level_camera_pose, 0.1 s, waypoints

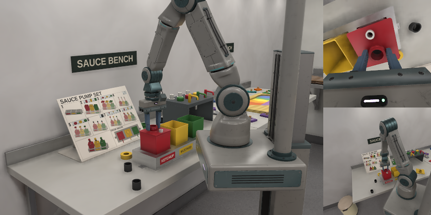R -41 408 1266, 0 100 0, -82 0 -58, 42. Base. Camera 564, 0 25 97, 100 1 0
R490602566500600500418500442042 B500500500

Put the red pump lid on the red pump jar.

R490602566500600499418500443062
